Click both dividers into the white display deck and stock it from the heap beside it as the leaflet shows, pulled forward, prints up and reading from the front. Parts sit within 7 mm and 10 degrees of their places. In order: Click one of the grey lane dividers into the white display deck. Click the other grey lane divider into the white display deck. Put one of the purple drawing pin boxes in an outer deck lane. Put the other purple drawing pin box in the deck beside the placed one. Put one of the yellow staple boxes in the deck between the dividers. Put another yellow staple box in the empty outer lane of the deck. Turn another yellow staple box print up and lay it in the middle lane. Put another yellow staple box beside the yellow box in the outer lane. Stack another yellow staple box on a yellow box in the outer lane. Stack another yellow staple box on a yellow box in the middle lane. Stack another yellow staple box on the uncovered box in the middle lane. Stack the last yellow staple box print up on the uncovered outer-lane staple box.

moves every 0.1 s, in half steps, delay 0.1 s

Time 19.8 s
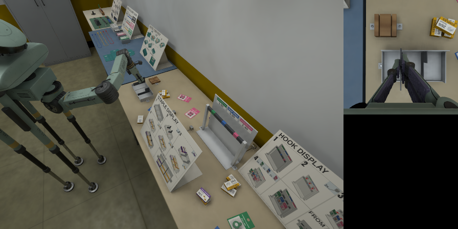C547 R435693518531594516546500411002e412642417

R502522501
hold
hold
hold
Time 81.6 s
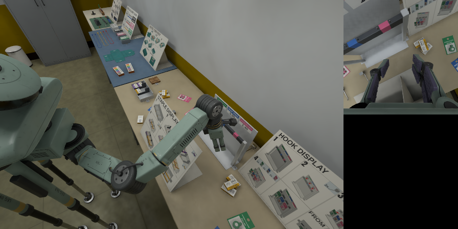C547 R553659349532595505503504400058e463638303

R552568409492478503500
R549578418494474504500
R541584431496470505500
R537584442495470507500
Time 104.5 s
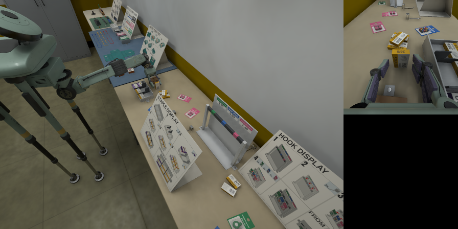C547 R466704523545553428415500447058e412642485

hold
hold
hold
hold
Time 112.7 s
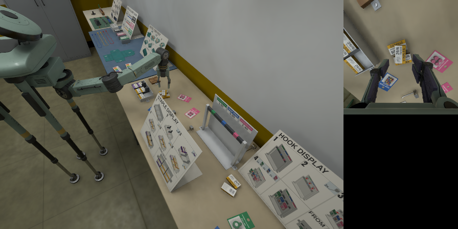C547 R483688499500600500600500499058e413642443

R500518500
R497538501
R497554501500498500500
R500558500
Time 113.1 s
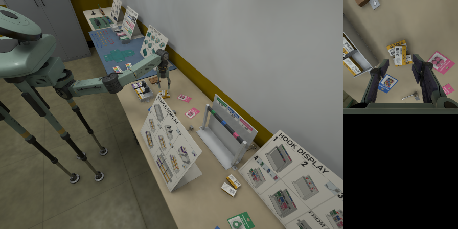C547 R483693499500600500600500499058e414645442

R500552500
R500536500
R500520500
hold
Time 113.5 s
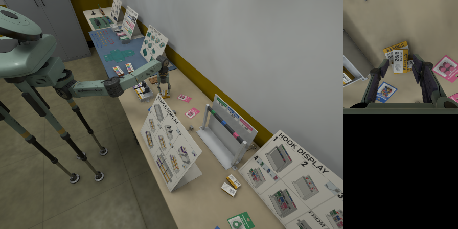C547 R483703499500600500600500500058e414649440

hold
R498498499500500500460
R498500499500500500460
R500500500500500500460
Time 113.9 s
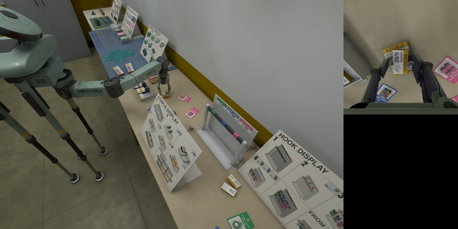C547 R483703499500600500600500500055e414649440

R502500501500500500460
R500500500500500500460
R500500500500500500464
hold
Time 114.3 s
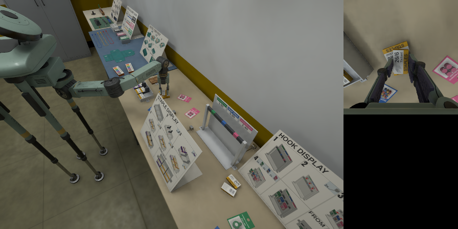C547 R483703499500600500600500500035e414649440

hold
hold
hold
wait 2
R500478500
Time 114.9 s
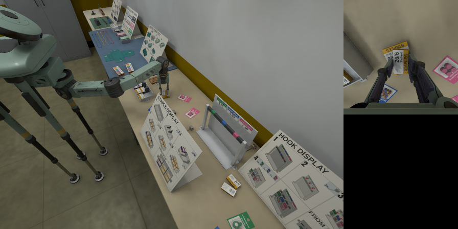C547 R483703499500600500600500500035e414649440

R497452501500502500500
R494426500500510500500
R489420500500522500500
R481438499501544498500
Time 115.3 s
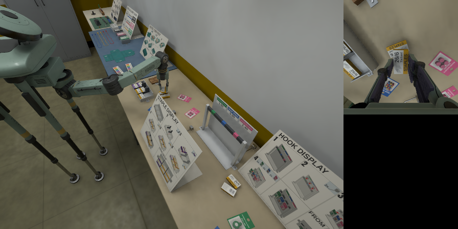C547 R482690499500600500600500492035e413642441

R474472496499562497500
R468490493501570498500
R467494495502572496500
R467494495503572497500
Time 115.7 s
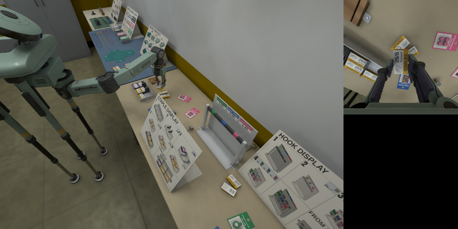C547 R476686498503600500587498451035e410638437

R467494495503570499500
R469496496503572499500
R469500496502572501500
R467502495502574501500
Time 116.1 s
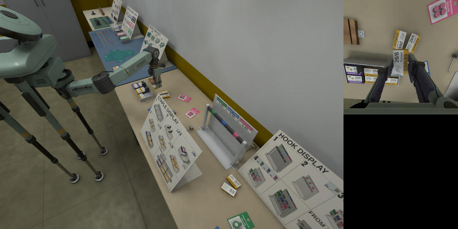C547 R469685497504600499545498411035e406633430

R467504495501572503500e495508481
R467504495500572504500e498514484
R467508495500572506500
R467510495497572507500
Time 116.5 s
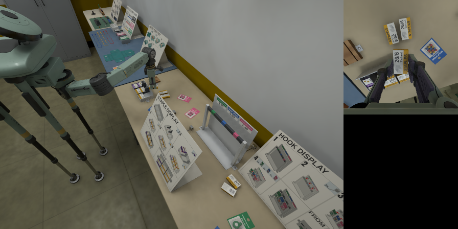C547 R462686495501600498494498400035e404633427

R467510495494572508500
R467512495494572508500e502510494
R467512495493570508500e505516493
R467516495491572507500
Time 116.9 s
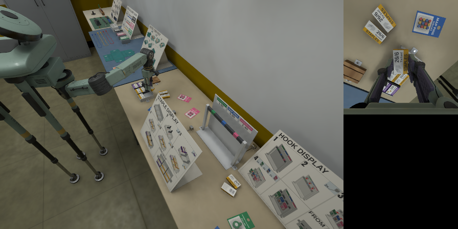C547 R455689494494600495445493417035e404633425

R467514495491570507500
R471510497491560505500
R478508495491548505500
R488506497494528504500
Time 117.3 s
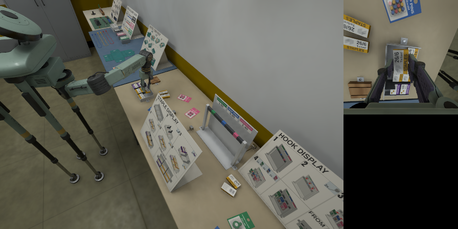C547 R449691493487599493415485450035e402630425

R496502500497510501500
hold
hold
R500516500503500497500e503524486
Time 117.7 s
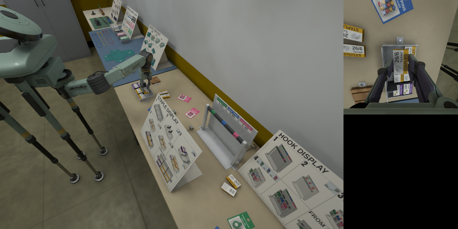C547 R448692493487599492413484454035e402630426

R498532499504500495500e506544474
R499542497503500497500e506540479
R501540498e505526489
R500536500
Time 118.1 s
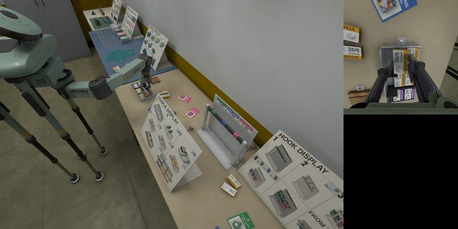C547 R448698493489599494412487454035e404636422

R500526500501500498500
R500512500
R500504500500500500510
R499500502500500500505
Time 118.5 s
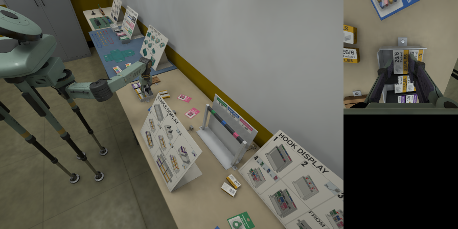C547 R448703493489599494412488453037e404639421

R499500502
R500500500
hold
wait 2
R500478500
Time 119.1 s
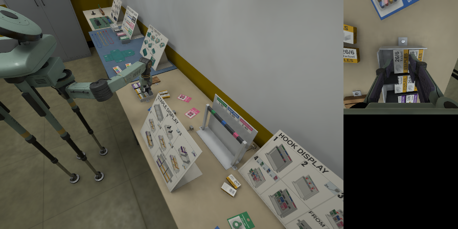C547 R448703493489599495412488453040e404639421

R502452501500500500540
R515424506502502496540
R536416513502504490540
R572442525505508483540
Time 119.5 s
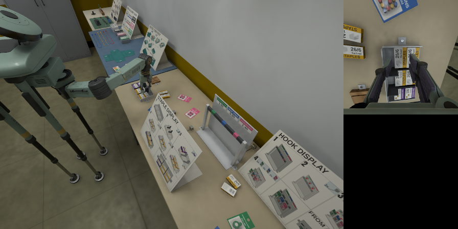C547 R450691494491600496412490454049e403633424

R602482535508512481534
R613512540505514487500
R603528538502514494500
R577530529501510498500
